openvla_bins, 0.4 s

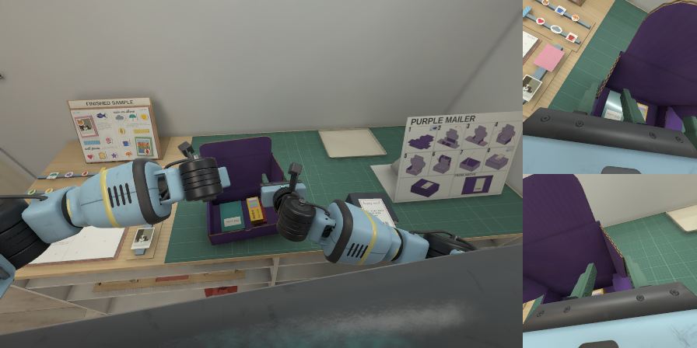R 39 10 624, -16 -41 90, 99 -9 14, 51. L -154 30 589, -20 9 98, 94 -26 22, 41. Base. Camera 630, 0 -67 -74

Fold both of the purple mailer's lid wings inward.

132 130 123 128 128 128 121 127 128 122 128 128 128 94 128 128 128
